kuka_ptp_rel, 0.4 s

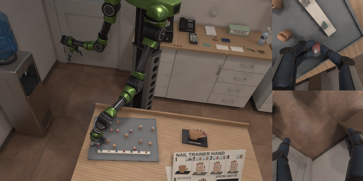R joints 59 12 79 -36 -111 -66, 248 -611 864, 0 0 -100, 100 0 0, 126, tips 0 -75 146, 12 74 147, -12 74 147. L joints 14 26 64 12 -51 161, 676 347 891, 0 0 -100, 100 -1 0, 9, tips 0 13 144, 12 -15 146, -12 -13 146. Torso joints 735. Base. Camera 1063 1015 2182, -52 -48 -71, -72 69 6

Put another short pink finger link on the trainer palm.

L: PTP_REL {A1 0.06, A2 -0.17, A3 2.08, A4 -0.27, A5 -1.88, A6 0.43}
L: GRIP(0.0)
L: SET_thumb({thumb_x 0.0, thumb_y -1.5, thumb_z -1.0})
L: SET_index({index_x 0.0, index_y 2.8, index_z -1.3})
L: SET_middle({middle_x 0.0, middle_y 1.6, middle_z -0.4})
